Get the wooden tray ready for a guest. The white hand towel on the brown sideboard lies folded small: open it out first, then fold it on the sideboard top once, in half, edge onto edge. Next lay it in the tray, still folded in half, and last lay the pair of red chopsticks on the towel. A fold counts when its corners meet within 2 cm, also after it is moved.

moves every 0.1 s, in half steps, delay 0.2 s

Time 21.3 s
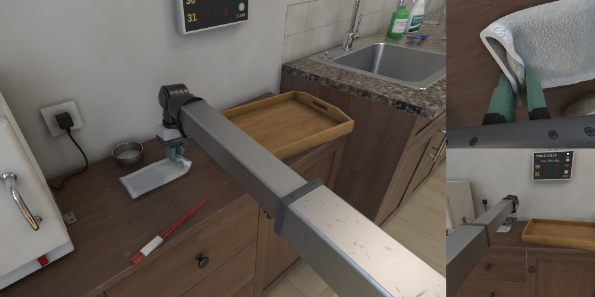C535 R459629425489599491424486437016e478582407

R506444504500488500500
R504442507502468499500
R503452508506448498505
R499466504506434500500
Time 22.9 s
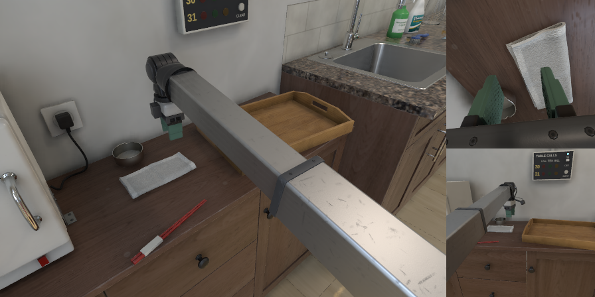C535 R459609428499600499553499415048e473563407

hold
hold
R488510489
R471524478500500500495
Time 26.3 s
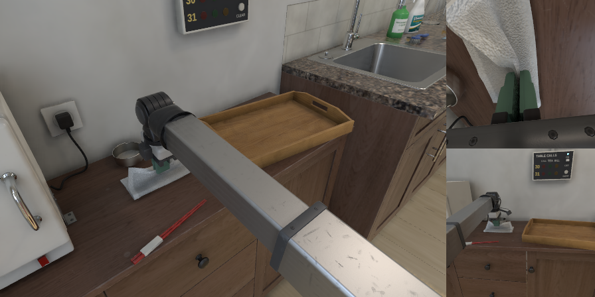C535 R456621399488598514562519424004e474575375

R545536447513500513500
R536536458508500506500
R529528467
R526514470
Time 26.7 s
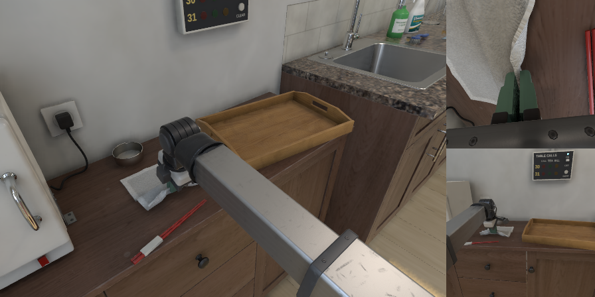C535 R466626387479594525560533427004e491581356

R517504482
hold
hold
R500498500
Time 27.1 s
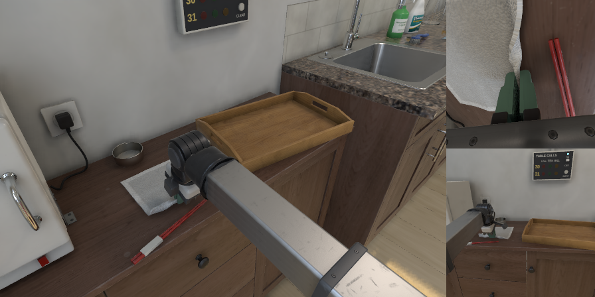C535 R470629382479594526560534427004e496585349

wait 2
R500496500501500502512
R500494500501500502528
R500494500
R500490500
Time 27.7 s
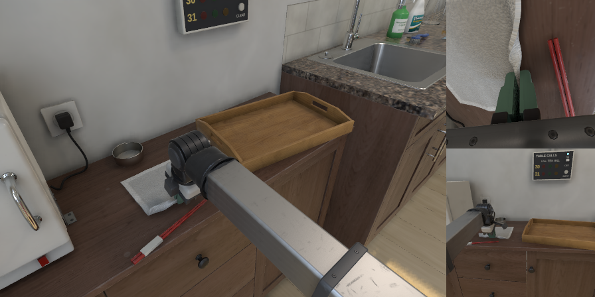C535 R470629382478594526560534427004e496585349

R505474496
R509456495499500498503
R508442512494500496500
R503436539491500492504
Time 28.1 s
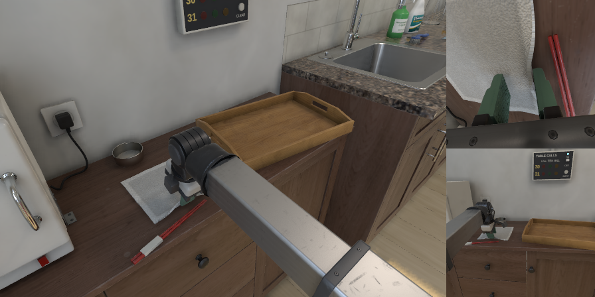C535 R471625381478594526560534427035e496583348

R493440572485500488500
R487450593482500485505
R484454607480500484500
R486456608482500483504
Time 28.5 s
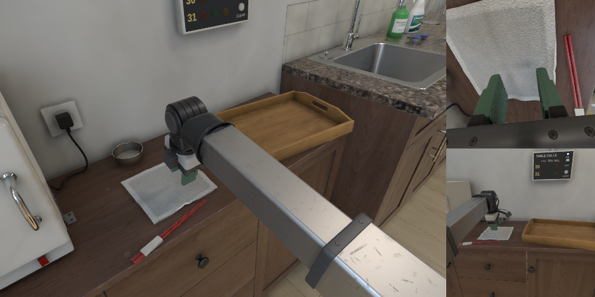C535 R471614390484597519562525425044e494571357

R485458604482500483500
R487460598482500485500
R489466578485500488500
R491474554491500492500
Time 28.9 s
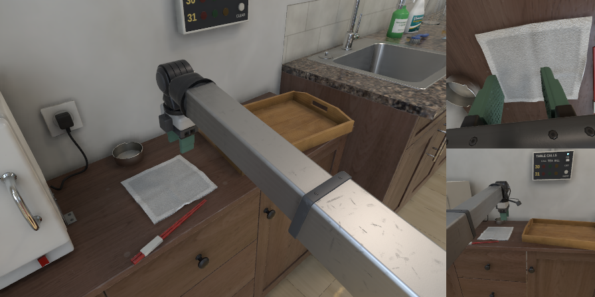C535 R468605412495600506563508423048e485561385

R495486527
R499494509499500498503
hold
hold
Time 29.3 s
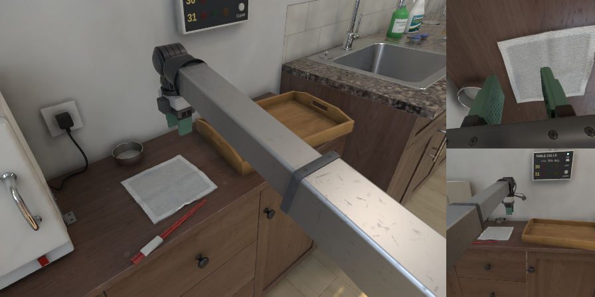C535 R467601421500600500564500423048e480556400

R500498500
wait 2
R482516496500500500497
R463536490500500500492
R439560483
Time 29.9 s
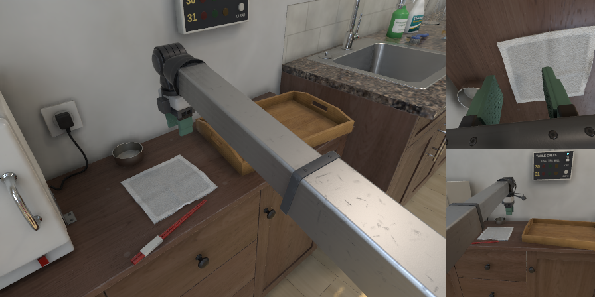C535 R467601421500600500564500423051e480556400

R427572478500500500496
R420580477
R423576478
R444570483
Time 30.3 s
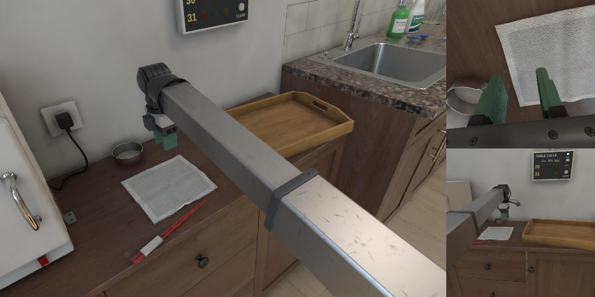C535 R454614418501600500564500423038e470566398

R468560492
R486550496
R495538498501500502494
R504518494
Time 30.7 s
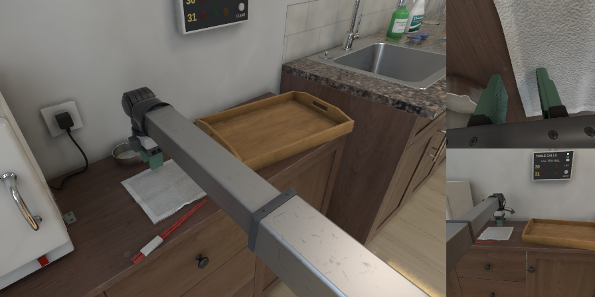C535 R444628415501600500564500423038e459579395

R509506490500500500487
R511498488
R511498488500500500490
R509498490500500500490
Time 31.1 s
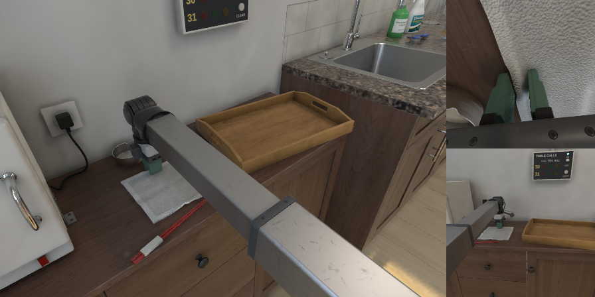C535 R445632414500600500564500423020e460584394

R506500494500500500497
R503500497500500500495
hold
hold
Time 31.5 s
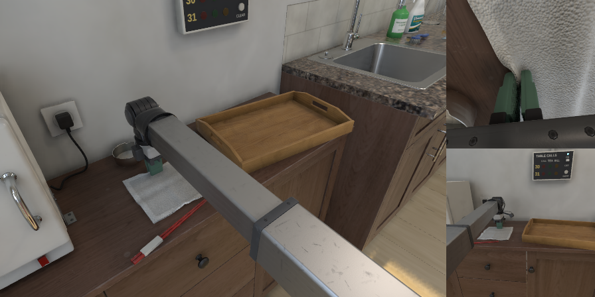C535 R446632412500600500564500423005e461584392

hold
hold
R502498499500500500490
hold
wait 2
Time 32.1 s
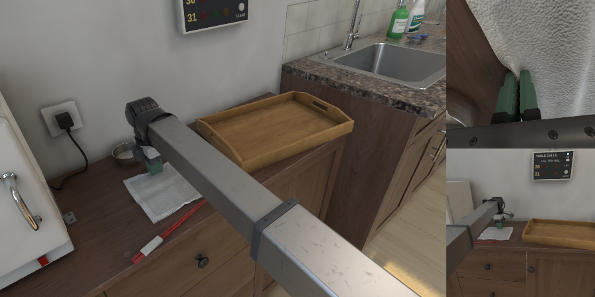C535 R446632412500600500564500423004e461584391

hold
R508476491506500506500
R516452480515500514500
R531438462527500523500
R541442452535500528500
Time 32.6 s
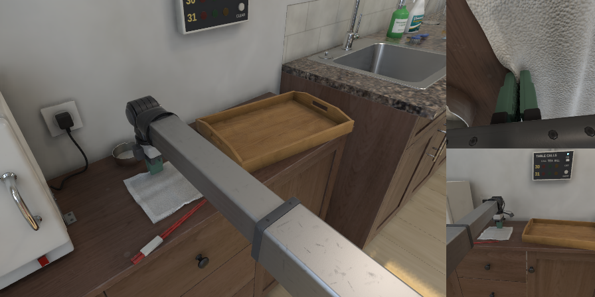C535 R447629411498600503564504423004e462583390

R550456441541500534500
R553470438542500536500
R556492434545500538500
R554512435544500536500
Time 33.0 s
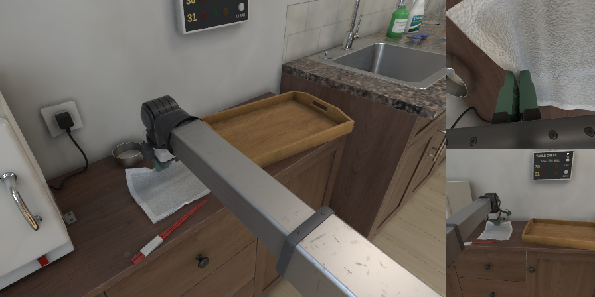C535 R455619401478594527560535428004e478575371

R553528438539500533500
R545534447533500529500
R535538461524500519500
R523536473514500510500
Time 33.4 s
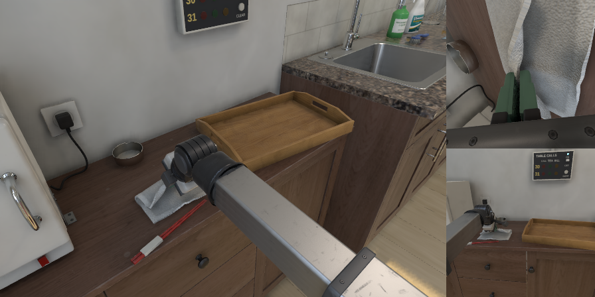C535 R466622388458575551548566442004e500585345

R511524488
R503508497501500502500
hold
hold
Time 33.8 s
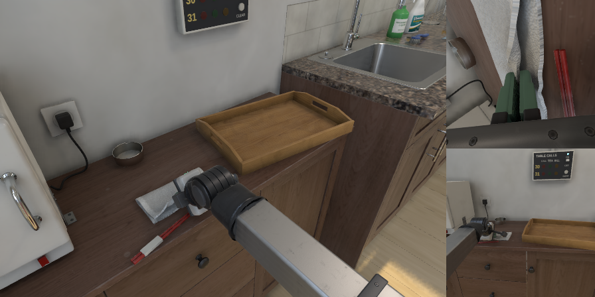C535 R470628383453567558543574449004e508596335

hold
R500496500500500500510
R500494500500500500521
R500490500
R501488497
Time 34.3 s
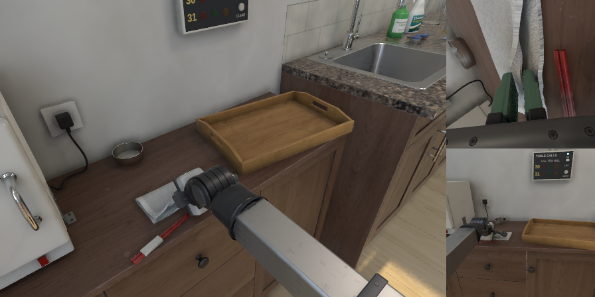C535 R470628383453567557543574448023e508596335

R511478488
R522466478498502501503
R533458478490516501500
R536460488480532503503
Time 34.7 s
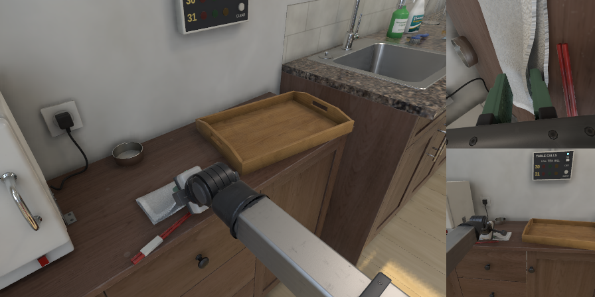C535 R471625381453567557543574448028e509594334

R533468504471548501500
R529476516466556501504
R524482521463560502500
R524484519463560504503
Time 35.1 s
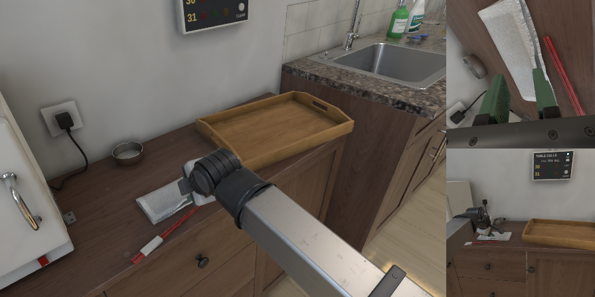C535 R478618379466575556527565429035e511584331

R523482518463560504500
R522484516463560502503
R522484516461560503500
R522482516461560505504
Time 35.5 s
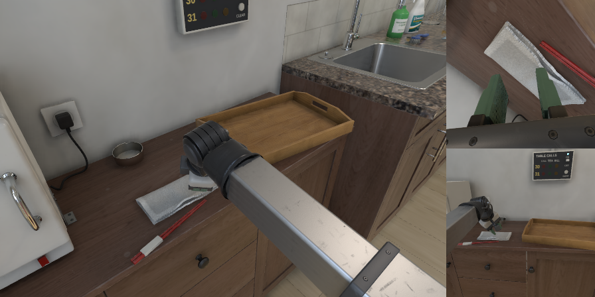C535 R483615383485588546491545411041e506576340

R522480516463560504500
R522482516463558502503
R520482514463558502500
R518480515465554503500
